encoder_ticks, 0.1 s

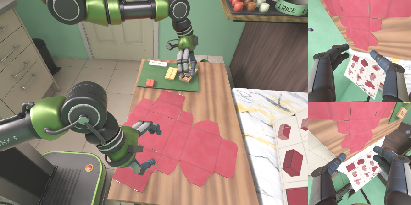R joints -21 4 97 -20 -84 -49, 574 -42 213, 52 42 -74, 5 85 52, 65, tips 0 -41 145, 12 40 147, -12 40 147. L joints 16 31 57 11 -65 -127, 692 282 209, 13 -65 -74, 50 69 -52, 50, tips 0 34 146, 12 -33 147, -12 -33 147. Torso joints 740. Base. Camera 599 -277 663, -5 66 -75, 100 7 -1
1811,2088,3153,1820,1088,1488,65,0,-41,145,12,40,147,-12,40,147,2232,2401,2702,2172,1304,600,50,0,34,146,12,-33,147,-12,-33,147,740,0,0,2048

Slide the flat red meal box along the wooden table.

1811,2088,3147,1820,1093,1491,65,0,-42,145,12,41,147,-12,41,147,2232,2401,2698,2172,1310,599,50,0,35,146,12,-33,147,-12,-33,147,715,0,0,2048
